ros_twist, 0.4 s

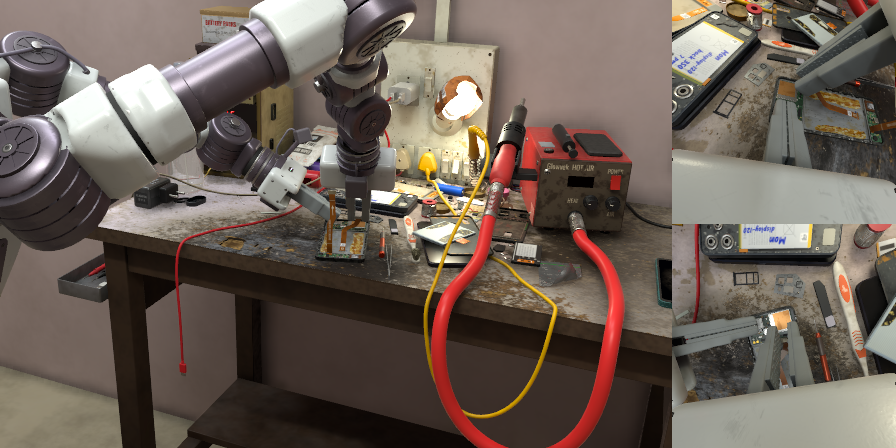R 632 -319 20, 43 13 -89, 29 -96 0, 11. L 636 -287 11, 24 -81 -54, -96 -28 0, 0. Camera -458 -720 462, 86 35 -36, 38 -92 2

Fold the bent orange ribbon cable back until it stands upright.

right_twist: {linear: {x: -0.005, y: -0.001, z: 0.013}, angular: {x: 0.00, y: 0.00, z: 0.00}}
right_gripper: {position: 0.008}
left_twist: {linear: {x: 0.000, y: 0.000, z: 0.000}, angular: {x: 0.00, y: 0.00, z: 0.00}}
left_gripper: {position: 0.000}
